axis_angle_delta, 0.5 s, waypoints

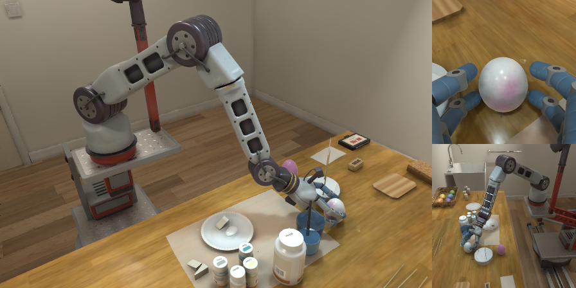R 880 458 808, 47 67 -58, 82 -57 0, 56, tips 18 -36 147, 18 36 147, -18 36 147, -18 -36 146. Base. Camera 1319 -180 1460, -74 43 -51, 53 85 -5

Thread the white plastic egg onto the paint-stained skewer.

position: 0.1 0.1 -0.4; rotation: -0.25 0.10 0.96 0.2; gripper: 3.2; thumb: 0.0 0.5 0.0; index: 0.0 -0.4 0.0; middle: 0.0 -0.4 0.0; ring: 0.0 0.4 0.0
base: 0.0 0.0 0.0
